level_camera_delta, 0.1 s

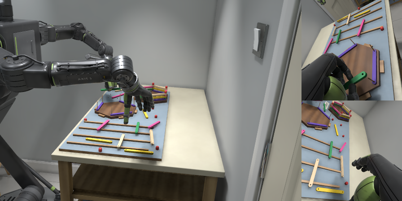R -38 381 914, 3 100 6, 44 -7 90, 96, tips 15 -12 123, 21 106 124, 4 106 125, -13 107 122, -28 104 102. L -202 464 1415, -1 100 -1, -44 0 90, 1, tips 17 -34 106, 18 -58 108, 6 -44 67, -10 -42 60, -21 -41 55. Base. Camera 557, 2 34 94, 100 -5 0

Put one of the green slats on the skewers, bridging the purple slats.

R500500500500500500500t500500500i500500500r500500500 L502508496500504499499t500498499i500502499m500500500r500500500l500500500 B500500500
